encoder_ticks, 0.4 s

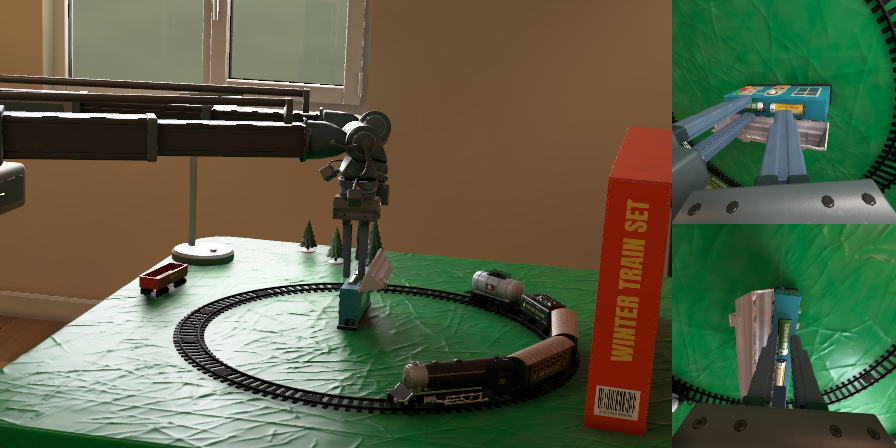R joints -24 228 235 0 -89 -67, 842 184 94, 1 1 -100, -100 -2 -1, 15. L joints 12 219 186 21 -94 -10, 841 254 110, 1 -36 -93, -2 93 -36, 0. Torso joints 595. Camera 1165 -1751 605, -18 96 -21, 98 19 5
1774,228,235,2050,1032,1287,15,2186,219,186,2285,981,1931,0,595

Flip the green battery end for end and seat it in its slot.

1775,228,235,2050,1032,1286,15,2186,219,186,2286,981,1931,0,588
